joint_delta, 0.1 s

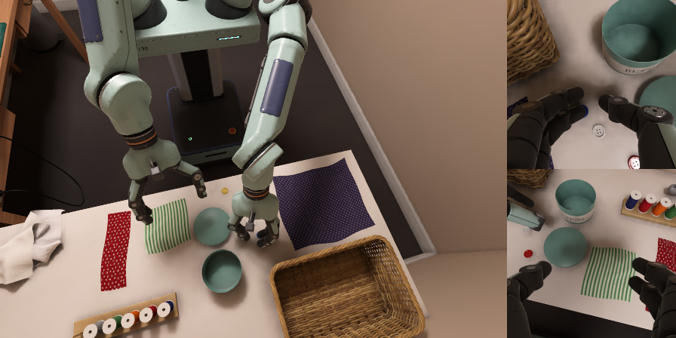R joints -39 56 -50 93 50 24 34, 778 -141 113, 52 6 -85, 18 -98 4, 117, tips 0 -71 177, 15 69 178, -15 69 178. L joints -2 79 30 42 132 -57 -62, 900 41 31, 45 -9 -89, -36 -93 -9, 19, tips 0 22 177, 15 -20 178, -15 -20 177. Torso joints 541. Camera 962 -22 691, -36 16 -92, 26 96 7

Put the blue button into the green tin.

R500500500499500501500501t500500500i500500500m500500500 L514465484579477533535501t500500501i500500500m500499500
